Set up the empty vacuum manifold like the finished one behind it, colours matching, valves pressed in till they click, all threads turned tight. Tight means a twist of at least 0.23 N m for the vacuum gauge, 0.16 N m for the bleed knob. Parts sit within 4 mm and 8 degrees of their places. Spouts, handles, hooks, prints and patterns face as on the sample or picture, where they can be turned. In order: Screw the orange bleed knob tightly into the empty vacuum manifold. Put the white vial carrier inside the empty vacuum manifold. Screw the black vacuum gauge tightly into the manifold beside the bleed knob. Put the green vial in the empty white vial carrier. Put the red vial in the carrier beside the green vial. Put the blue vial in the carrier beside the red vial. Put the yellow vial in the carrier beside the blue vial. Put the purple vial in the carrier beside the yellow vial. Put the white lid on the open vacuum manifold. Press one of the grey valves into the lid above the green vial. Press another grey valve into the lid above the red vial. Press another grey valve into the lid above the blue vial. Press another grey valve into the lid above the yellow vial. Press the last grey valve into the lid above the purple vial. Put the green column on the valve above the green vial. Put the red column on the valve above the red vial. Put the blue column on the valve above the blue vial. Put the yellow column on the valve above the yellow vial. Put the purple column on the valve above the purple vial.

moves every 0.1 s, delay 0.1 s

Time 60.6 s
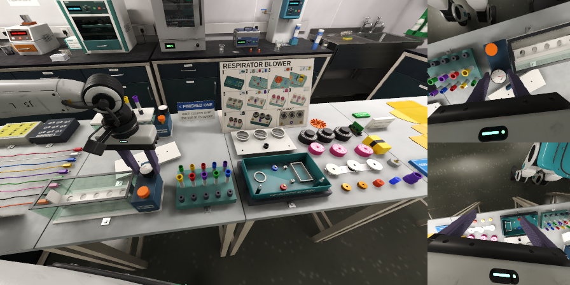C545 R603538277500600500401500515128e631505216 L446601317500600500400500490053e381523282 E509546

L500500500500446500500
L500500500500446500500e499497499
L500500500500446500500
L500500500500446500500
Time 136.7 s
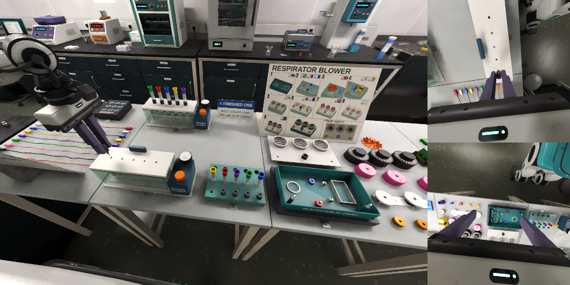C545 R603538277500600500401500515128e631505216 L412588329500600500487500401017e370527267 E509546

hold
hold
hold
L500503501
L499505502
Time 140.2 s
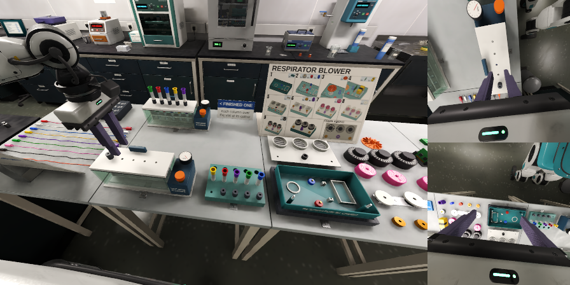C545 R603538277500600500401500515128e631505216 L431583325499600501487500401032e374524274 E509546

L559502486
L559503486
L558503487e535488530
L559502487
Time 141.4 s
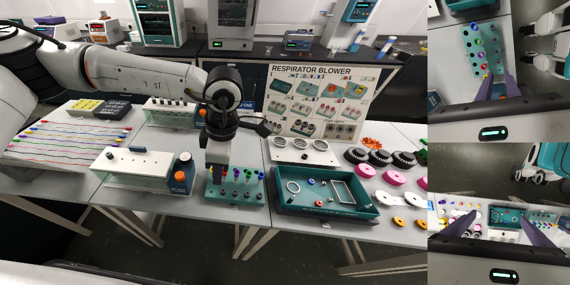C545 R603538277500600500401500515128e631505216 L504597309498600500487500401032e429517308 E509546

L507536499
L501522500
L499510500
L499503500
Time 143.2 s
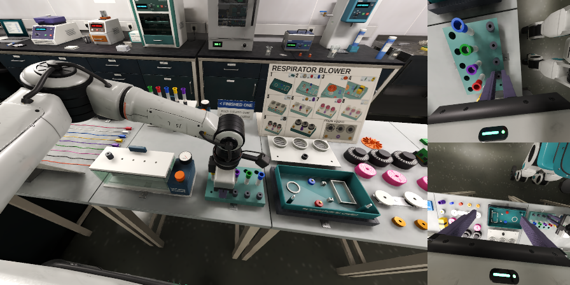C545 R603538277500600500401500515128e631505216 L507617308499600500487500401017e435530311 E509546

L497469501
L493457502
L480453505
L466457508e464476490
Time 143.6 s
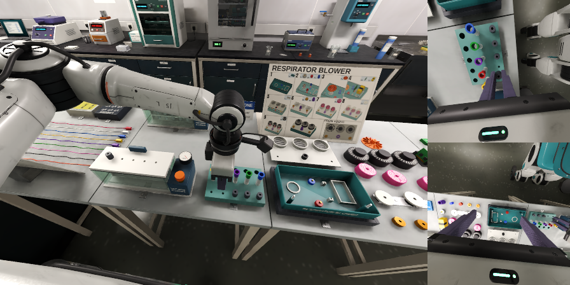C545 R603538277500600500401500515128e631505216 L505602309500600500487500401017e432523310 E509546

L455466510
L448475512
L444484514
L442489514
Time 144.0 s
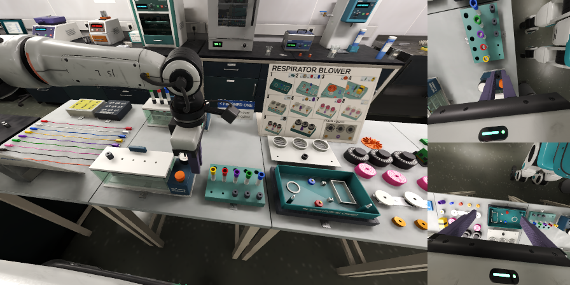C545 R603538277500600500401500515128e631505216 L484588314500600500487500401017e413516304 E509546

L442493514
L442496514e456505471
L441498514e460506469
L441499514e465509469
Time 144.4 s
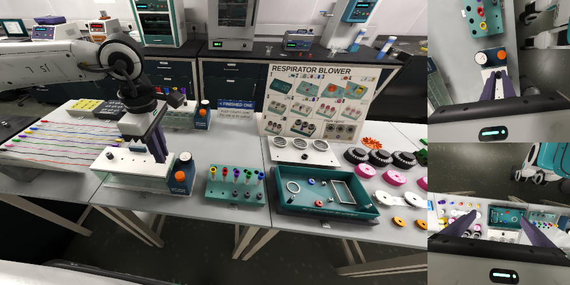C545 R603538277500600500401500515128e631505216 L458585320500600500487500401017e391518292 E509546

L441499515e469510469
L442500515
L446504513
L453507511
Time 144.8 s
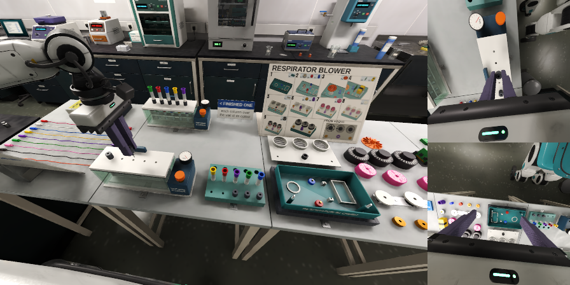C545 R603538277500600500401500515128e631505216 L433585326500600500487500401017e377523278 E509546

L470510507
L488512504
L498508502
hold
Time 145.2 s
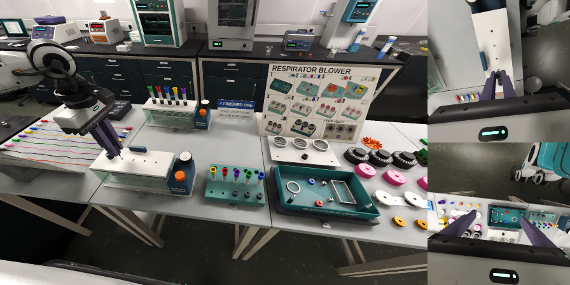C545 R603538277500600500401500515128e631505216 L422590328499600500487500401017e373526272 E509546

L500500500
hold
hold
L501503500
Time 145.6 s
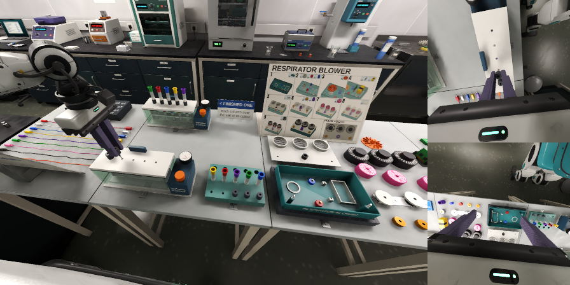C545 R603538277500600500401500515128e631505216 L421590328499600500487500401017e373527272 E509546

L501507500
L500511500
L500513500
L500514499
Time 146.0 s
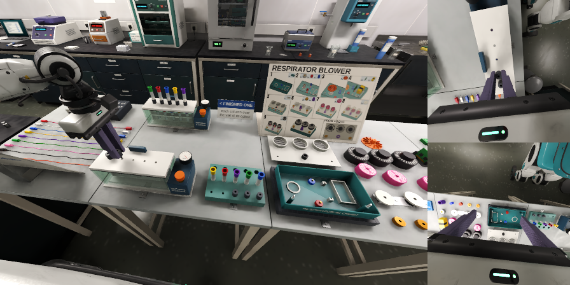C545 R603538277500600500401500515128e631505216 L422593328499600500487500401017e373527272 E509546

L500513500
L500512500
L500513500
L500517500
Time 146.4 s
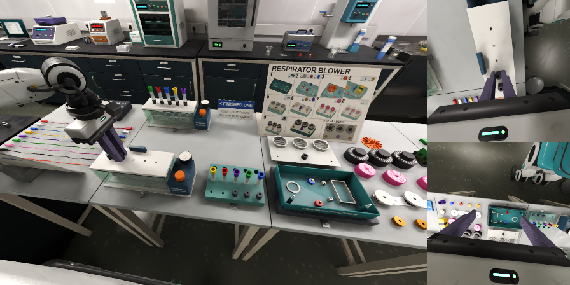C545 R603538277500600500401500515128e631505217 L421597329499600501487501401017e372529272 E509546

L500521500
hold
L500521500
hold
hold
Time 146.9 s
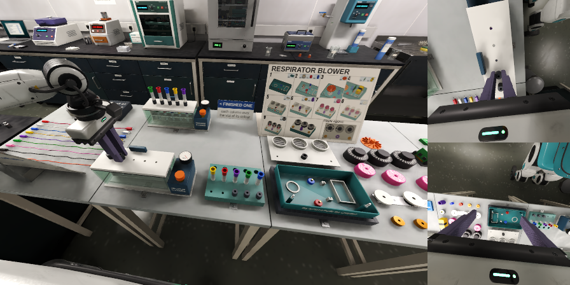C544 R603538277500600501401500515128e630505217 L421597329499600501487501401017e372529273 E509546

L500511500
L500502500499500499511
L500501500
L501500500
hold
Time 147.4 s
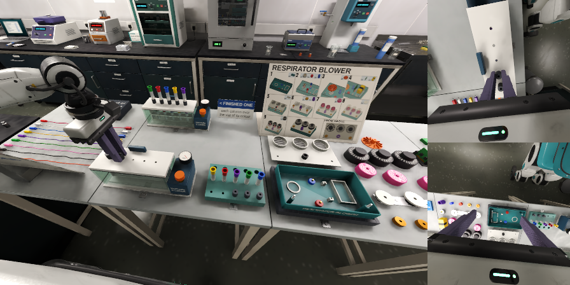C545 R603538277500600500401500515128e631505216 L422597328499600500487500401017e372529272 E509546

hold
hold
L500499500
L500492500e500493499
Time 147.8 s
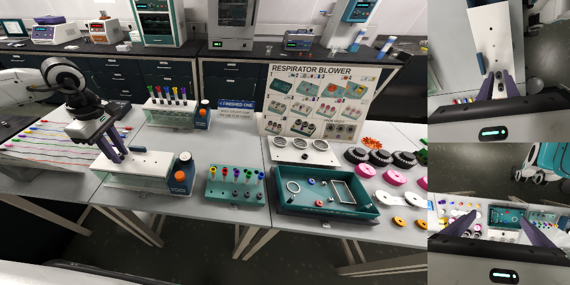C545 R603538277500600500401500515128e631505216 L422597328500600500487500401028e372529272 E509546

L502483500500500500504e501493501
L517476496e506491508
L535475491
L550482489
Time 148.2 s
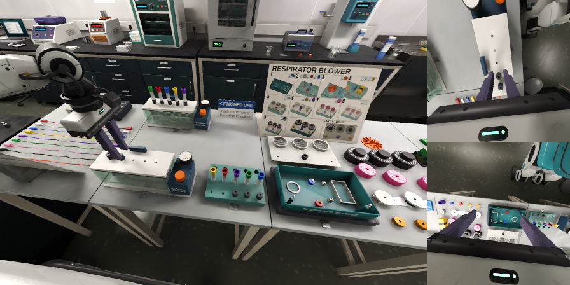C545 R603538277500600500401500515128e631505216 L427589327500600500487500401028e374526273 E509546

L560492487
L564498485e532486534
L564500485e536485533
L564500485
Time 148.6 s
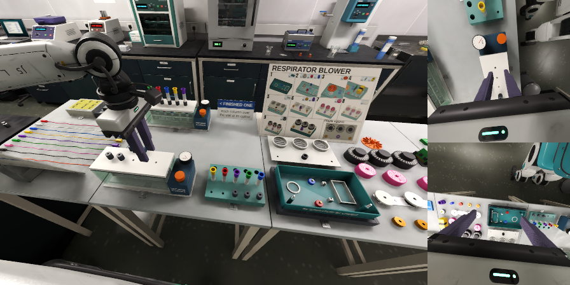C545 R603538277500600500401500515128e631505216 L453586321499600500487500401032e384520286 E509546

L564500486
L564500486
L564501485
L564503485e557492520
